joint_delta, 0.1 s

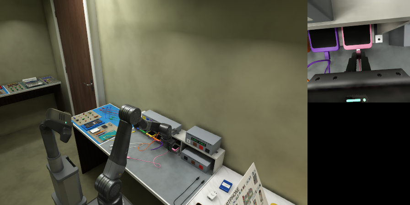R joints -7 35 86 -3 43 9, 618 -1 45, 28 0 -96, 0 -100 0, 11. Torso joints 324. Base. Camera -330 -733 1013, 65 63 -43, 70 -72 1

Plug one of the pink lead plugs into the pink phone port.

R501507489498497500489
